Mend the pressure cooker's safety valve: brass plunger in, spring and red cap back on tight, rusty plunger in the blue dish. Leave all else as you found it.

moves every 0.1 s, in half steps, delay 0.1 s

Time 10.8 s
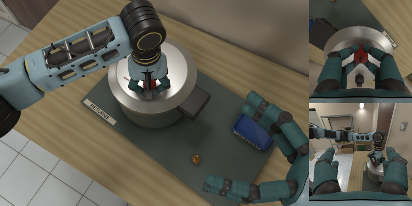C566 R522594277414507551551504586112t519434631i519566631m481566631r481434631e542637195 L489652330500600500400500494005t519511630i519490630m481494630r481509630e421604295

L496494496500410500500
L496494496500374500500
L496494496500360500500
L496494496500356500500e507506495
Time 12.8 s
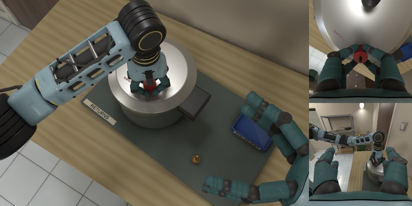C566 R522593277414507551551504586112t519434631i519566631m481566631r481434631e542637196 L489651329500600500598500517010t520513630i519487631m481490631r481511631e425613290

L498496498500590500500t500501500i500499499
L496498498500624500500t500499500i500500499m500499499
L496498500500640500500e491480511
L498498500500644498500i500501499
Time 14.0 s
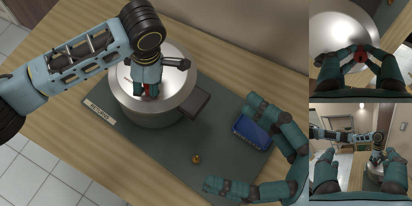C566 R522593277414507551551504586112t519434631i519566631m481566631r481434631e542637196 L489651330499600500463500407014t520515630i519485630m481487630r481514631e422606294

L498498498500646500500
L498498498500648500500
L498498498500648500500
L498498496500646500500e501482506
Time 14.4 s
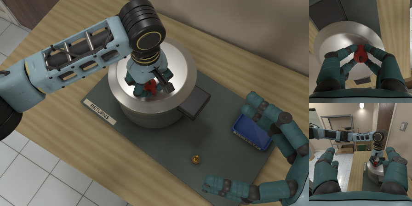C566 R522593277414507551551504586112t519434631i519566631m481566631r481434631e542637196 L489651330500600500407500464014t520515630i519485630m481488631r481514631e421605295

L498498496500646500500
L498500496500646500500
L498498498500646500500m500500499
L498498498500646500500
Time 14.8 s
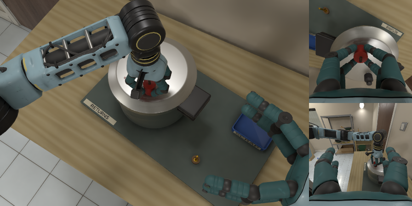C566 R522593277414507551551504586112t519434631i519566631m481566631r481434631e542637196 L489651330500600500410500545014t520515630i519485630m481488631r481514631e420603296

L498498498500646500500
L498498498500646500500
L498500498500646500500
L498498498500646500500e502484502
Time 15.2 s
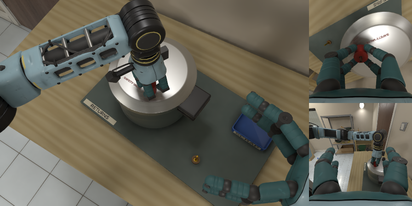C566 R522593277414507551551504586112t519434631i519566631m481566631r481434631e542637196 L489651330500600500472500596014t520515630i519485630m481488630r481514631e420601296

L496498498500646500500
L496498498502646500500
L498498498502640500500
L498498498500602500500
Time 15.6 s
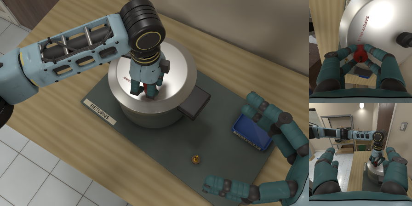C566 R522593277414507551551504586112t519434631i519566631m481566631r481434631e542637196 L489651330500600500551500586014t520515630i519485630m481488630r481514631e420599297

hold
L498500498500522500500
Lt499498501i500502501m500503501r500496500
hold
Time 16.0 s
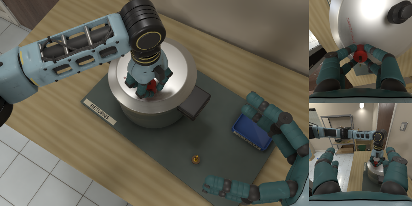C566 R522593277414507551551504586112t519434631i519566631m481566631r481434631e542637196 L489651329500600500577500564014t520515630i519485630m481488630r481514631e420599297

Lt499498501i500498501m500503501r500496500
Lt500502500m500505500r500496500
Lm500506500r500501500
Lt500499500i500501500m500505499r500499500
Lt500493498i500509497m500509495r500492496
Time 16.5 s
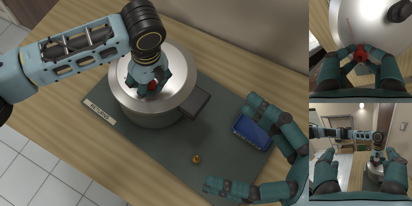C566 R522593277414507551551504586112t519434631i519566631m481566631r481434631e542637196 L489651329500600500577500563016t519515631i519483631m481491632r481511631e420599297

Lt500489496i500516494m500514492r500485493
Lm500514492
L496498500r500488495
Lt499490497i500515494m500514493r500488495
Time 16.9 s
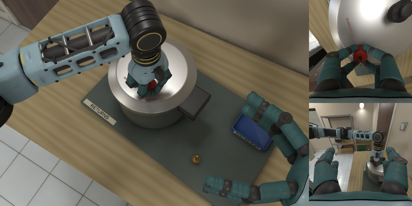C566 R522593277414507551551504586112t519434631i519566631m481566631r481434631e542637196 L489651329500600500577500563008t519512630i519488630m481494630r481506629e420599297

Lt499489496i500517493m500516492r500487494
Lt499488495i500519491m500518490r500485492
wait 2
L496496500500454500500i500517492m500517491r500485492
L496496500500408500500
L496496500500372500500
L496496500500358500500t499490496i500516493m500516492r500486493e502502496
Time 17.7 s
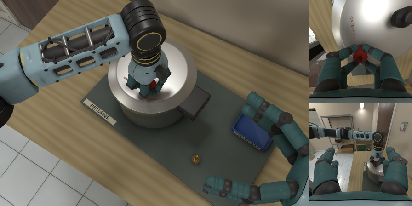C566 R522594277414507551551504586112t519434631i519566631m481566631r481434631e542637196 L489651329500600500556500583008t519511630i519488630m481494630r481506629e420600296

L496496498500354500500
L496496498500354500500
L496496498500354500500
L496496498500354500500
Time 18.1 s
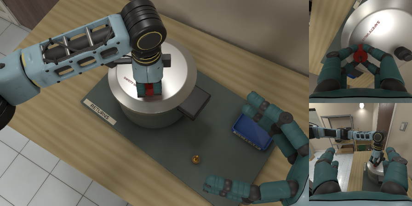C566 R522594277414507551551504586112t519434631i519566631m481566631r481434631e542637195 L489651330500600500478500598008t519512630i519488630m481494630r481506629e420601296

L496498496500352500500i500515493m500515492
L496496496500352500500e504506496
L496496496500352500500r500487493
L496496496500354500500
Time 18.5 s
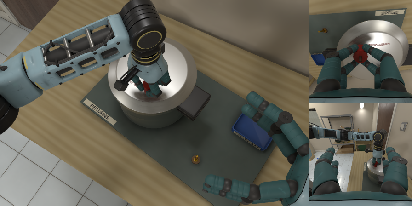C566 R522594277414507551551504586112t519434631i519566631m481566631r481434631e542637195 L489651330500600500413500550008t519512630i519488630m481494630r481506629e421603296

L497496494500354500500
L499496494502354500500
L499496494502354500500
L499496494500354498500e508508497
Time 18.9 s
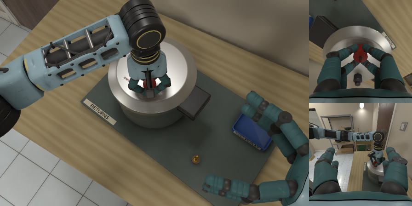C566 R522594277414507551551504586112t519434631i519566631m481566631r481434631e542637196 L489651330499600500405499470008t519512630i519488630m481494630r481506629e421605295

L499496494500354498500
L500496496500352498500
L500496496500352500500
L500498496500352500500
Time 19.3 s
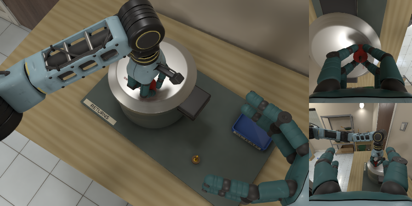C566 R522593277414507551551504586112t519434631i519566631m481566631r481434631e542637195 L489651330500600500458500409008t519512630i519488630m481494630r481506629e421607294

L500496496500354500500
L502496496502354500500e511508493
L502496498502354500500
L500496498502354500500
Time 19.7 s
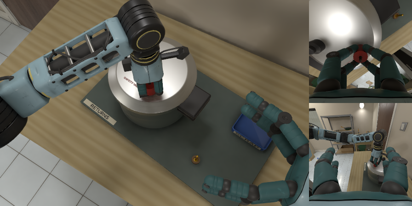C566 R522593277414507551551504586112t519434631i519566631m481566631r481434631e542637196 L489651330500600500538500408008t519512630i519488630m481494630r481506629e423609293

L500496498500354500500
L500498498500352500500
L500496500500352500500e513508491
L500498500502360500500t499491496
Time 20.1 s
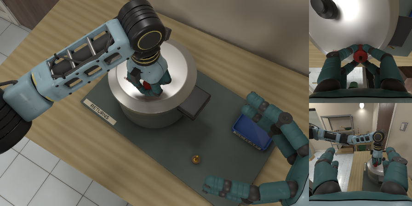C566 R522593277414507551551504586112t519434631i519566631m481566631r481434631e542637196 L489651329500600499594500465008t519512630i519488630m481494630r481506629e424612291

L500498500502396500500t499494497i500510496m500509495r500492496
L498498500502440500500t499501500i500501499m500497499r500503500
L498498500500474500500t499506501i500495501m500489501r500511502
L498498500500498500500t499506501i500495501m500489501r500512502
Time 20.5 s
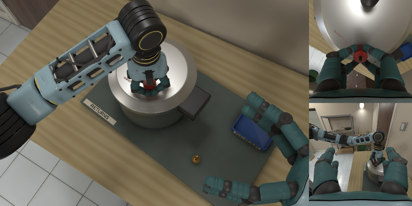C566 R522593277414507551551504586112t519434631i519566631m481566631r481434631e542637196 L489651329500600500598500520011t519513630i519486630m481492630r481508629e425613291

L498498500500544500500i500495501m500489501r500512502
L498498498500590500500m500492500r500506500
L496498498500624500500i500499500m500498500r500501500
L496498498500640500500m500501500
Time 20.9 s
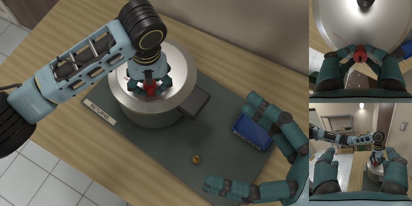C566 R522594277414507551551504586112t519434631i519566631m481566631r481434631e542637196 L489651330500600500600500493021t518518631i519482631m481480631r481519631e425612291

L498498498500644500500t500499500e493478511
L498498498500646500500
L498498500500646500500
L498498500498646498500
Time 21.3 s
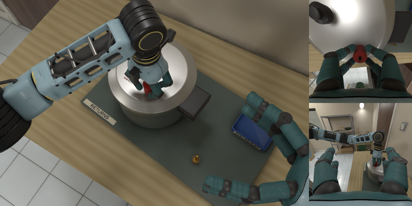C566 R522593277414507551551504586112t519434631i519566631m481566631r481434631e542637196 L489651330499600501564501423020t518518631i519482631m481482631r481518631e423609293

L498498498498646500500
L496498498498646500500
L496498498500646500500
L496498498500646500500
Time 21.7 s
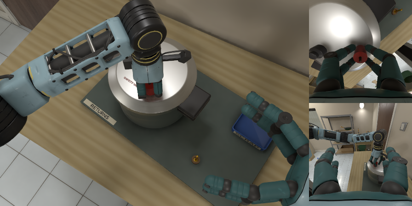C566 R522593277414507551551504586112t519434631i519566631m481566631r481434631e542637196 L489651329500600500486500401020t518517631i519482631m481482631r481518631e422607294

L498498498500646500500e497482506
L498498498500646500500
L498500498500646500500
L498498498500646500500
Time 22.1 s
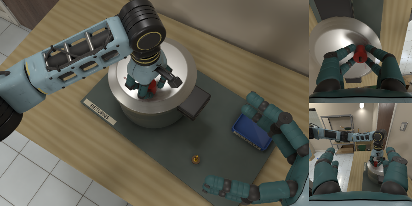C566 R522593277414507551551504586112t519434631i519566631m481566631r481434631e542637195 L489651330500600500418500443020t518517631i519482631m481482631r481518631e421605295

L498498498500646500500
L498498498500646500500
L498498498500646500500
L498498498500646502500e504482502
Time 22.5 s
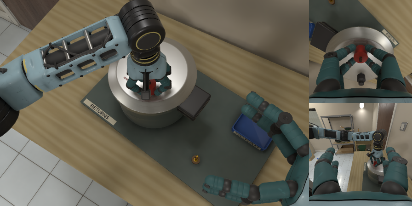C566 R522593277414507551551504586112t519434631i519566631m481566631r481434631e542637195 L489651330500600500402500521020t518517631i519482631m481482631r481518631e420603296

L498498498500646502500
L498498498500646500500
L498500498500646500500
L496498500500646500500
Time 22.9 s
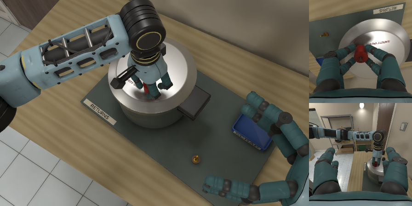C566 R522593277414507551551504586112t519434631i519566631m481566631r481434631e542637195 L489651329500600500449500586020t518517631i519482631m481482631r481518631e420601296

L496498498500646500500
L496498498500646500500
L498500498500646500500
L498500498500638500500e504486502
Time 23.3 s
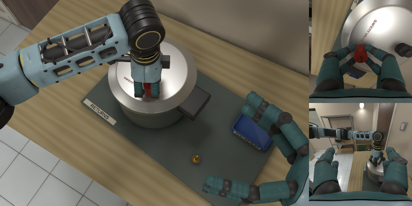C566 R522593277414507551551504586112t519434631i519566631m481566631r481434631e542637195 L489651330500600500529500596020t518517631i519482631m481482631r481518631e420600296

L498498498500600500500
hold
L498498498
Lt500495500i500505500m500505500r500495500
